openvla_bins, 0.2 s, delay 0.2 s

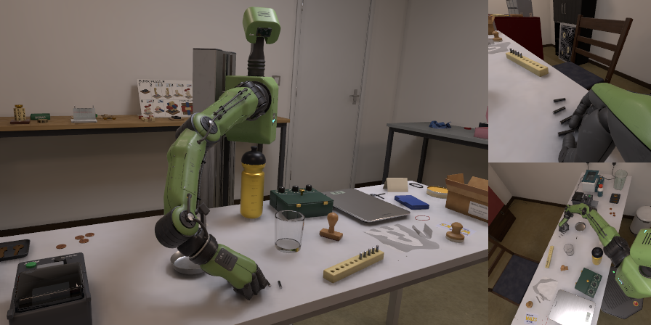R 8 276 810, 22 74 64, 88 13 -45, 4, tips 18 33 106, 18 61 108, 7 43 74, -10 40 66. Base. Camera 1196, 4 -97 -24

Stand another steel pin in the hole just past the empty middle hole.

128 128 128 128 128 128 0 128 131 129 129 124 128 128 128 128 128 128 128 128 128 128
